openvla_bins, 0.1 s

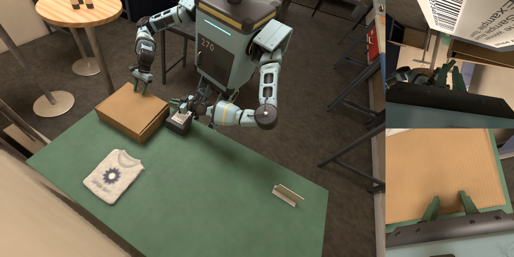R -322 -224 1082, -34 83 45, -86 -47 21, 50. L -116 -154 1038, -83 -23 50, -51 68 -52, 13. Base. Camera 900, 10 -58 -81

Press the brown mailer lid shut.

128 129 130 128 128 128 115 128 128 128 128 128 128 31 128 128 128
